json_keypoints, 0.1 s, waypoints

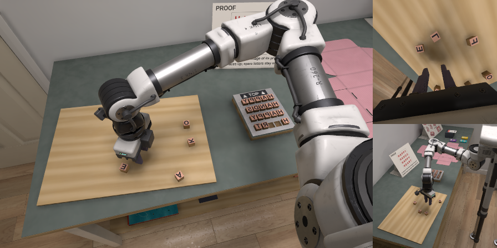R 532 267 80, -1 0 -100, 89 -46 0, 31. Base. Camera 244 208 612, 55 -13 -83, -24 -97 0
{"arm": {"points": [532.3, 267.5, 199.6, 509.1, 278.8, 79.8, 554.0, 255.3, 79.5]}, "base": [0.0, 0.0, 0.000]}

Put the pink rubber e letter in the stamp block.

{"arm": {"points": [530.6, 312.8, 190.6, 507.9, 325.1, 70.8, 551.7, 299.6, 70.5]}, "base": [-0.8, -0.3, 0.000]}
